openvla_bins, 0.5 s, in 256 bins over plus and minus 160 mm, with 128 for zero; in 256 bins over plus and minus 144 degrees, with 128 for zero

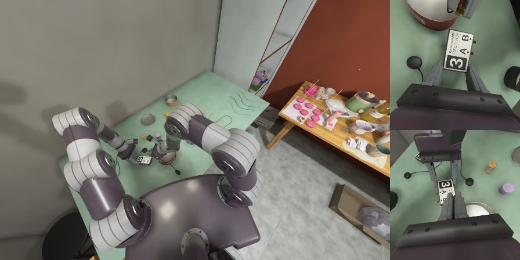R -264 136 771, -71 30 63, 15 -82 56, 8. L -355 185 809, 39 69 61, -6 68 -73, 54. Base. Camera 842, 0 -56 -83

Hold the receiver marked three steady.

124 131 134 128 128 128 0 133 140 112 117 112 98 121 128 128 128
